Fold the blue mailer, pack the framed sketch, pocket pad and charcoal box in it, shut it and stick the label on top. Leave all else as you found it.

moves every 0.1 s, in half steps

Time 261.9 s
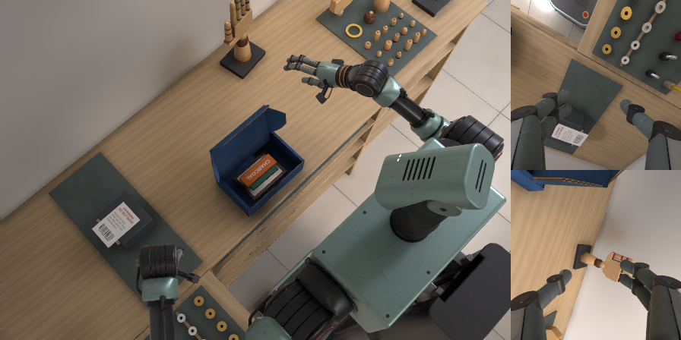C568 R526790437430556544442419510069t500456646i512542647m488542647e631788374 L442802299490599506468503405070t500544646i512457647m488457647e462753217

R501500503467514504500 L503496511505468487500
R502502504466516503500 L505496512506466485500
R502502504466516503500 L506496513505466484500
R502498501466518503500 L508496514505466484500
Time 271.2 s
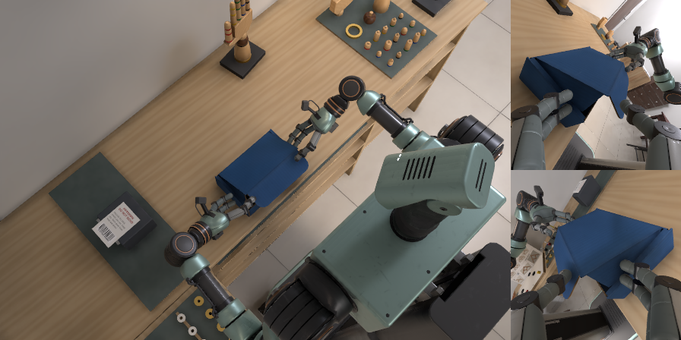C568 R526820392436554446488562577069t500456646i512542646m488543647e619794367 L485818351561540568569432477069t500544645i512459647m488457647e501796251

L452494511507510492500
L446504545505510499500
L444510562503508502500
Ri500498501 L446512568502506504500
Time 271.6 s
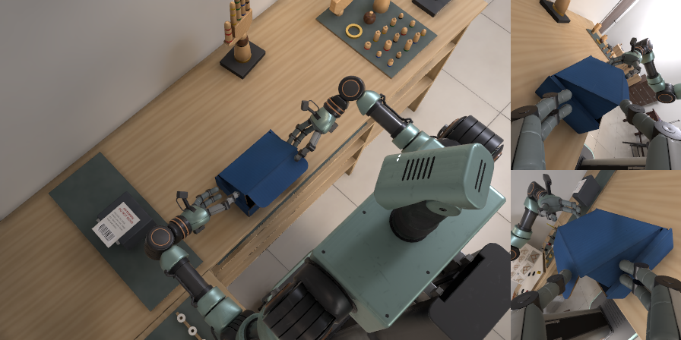C568 R525820392436555446488562577069t500456646i512541646m488543647e619794367 L473819358567535565565431470069t500544645i512457647m488457647e490794263

Ri500499501 L449514567501504505500
Ri500500501 L464516569503506506500
L493516568506510510500
Rt500502499 L524516565506510510500
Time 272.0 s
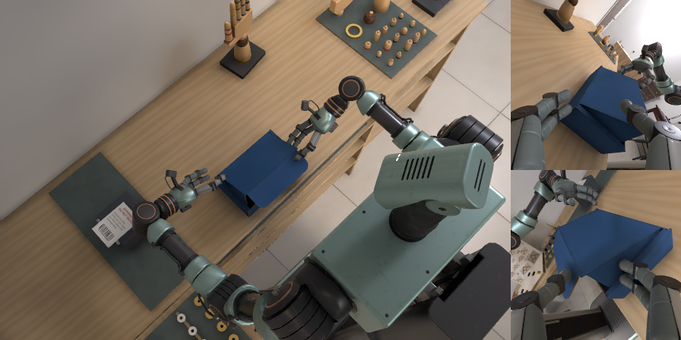C568 R526820392436555446488562577069t500456646i512541647m488543647e620794367 L466822373569536563566434464069t500544645i512457647m488457647e483789283

L548512563503508506500
Ri500501500 L562514560500508504500
L564524552496508500500
R503500499498504508500i500501500 L559526537493508496500
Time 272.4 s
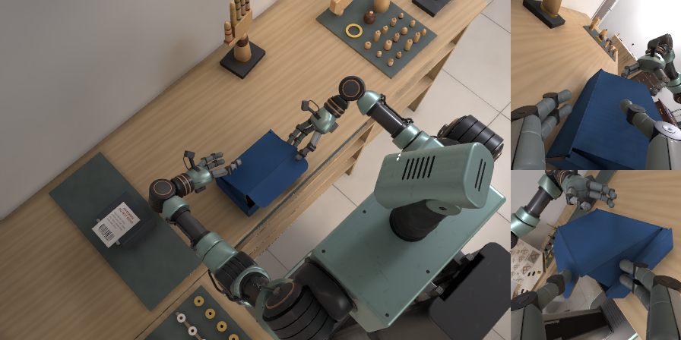C568 R526820392436554446488562577069t500456645i512542647m488543647e620794367 L478827386573537558565436459069t500544645i512457647m488457647e488788295

R510500503492510521500t500501500 L551518521492508493500
R516500505488514528500 L535508507494508494500
R518498506486518531500 L519502500497504498500
R518496506487518530500 L505498499
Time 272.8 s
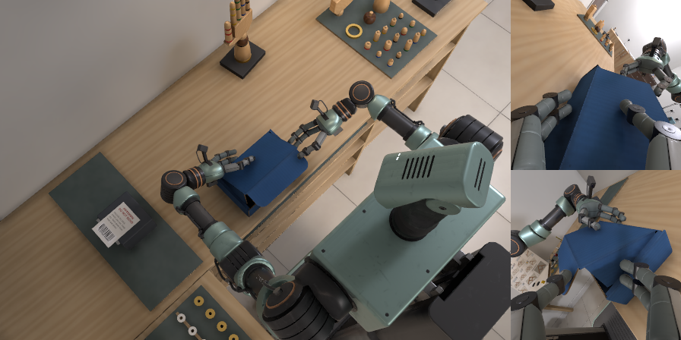C568 R528820393423538449483565574069t500456645i512542647m488543647e629792366 L486829389577537552561432459069t500544645i512457647m488457647e491786300

R520494509485516526500
R526490515479514516500t500500501
R534488518470510503500 Lt500501500
R533490508466508494500t500497501i500503500m500503500
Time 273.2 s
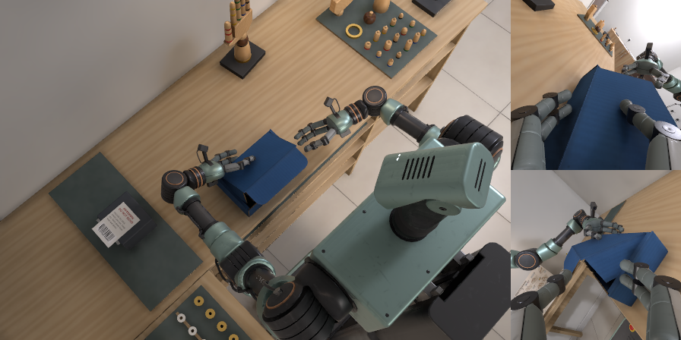C568 R533818396414521453483574565069t500457646i512542647m488543647e636788367 L486829389577537553561432459070t500544645i512457647m488457647e491786300

R528496491468508488500t500497500
R523500481473510486500t500495500i500505500m500505500
R521500476476510486500i500504500
R521502476478510487500t500494500i500506500m500506500
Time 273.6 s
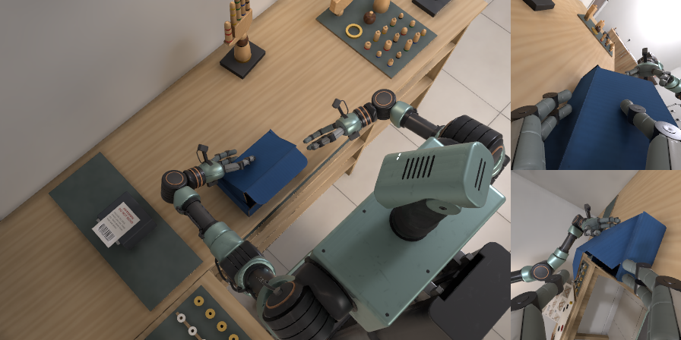C568 R539818394413519455495588548077t500452646i512547647m488547647e643785365 L486829389577537553561432459070t500545645i512457647m488457647e491786300

R520502477480510486500
R519504479482510487500t500493500i500506500m500506500
R519504479482508487500 Lt500499501
R519502476481508489500t500494500i500506500m500506500
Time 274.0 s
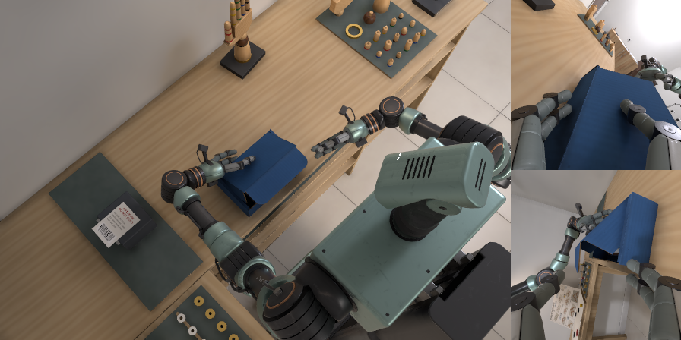C568 R543819390412522459507594534090t500445646i512553647m488553647e650781362 L486829389577537553561432459070t500544645i512457647m488457647e491786300

R518502478481510489500
R519504479482510487500t500496500i500505500m500505500
R519504479482510487500
R513504478479510488500t500497499i500503499m500503499 Lt500500499
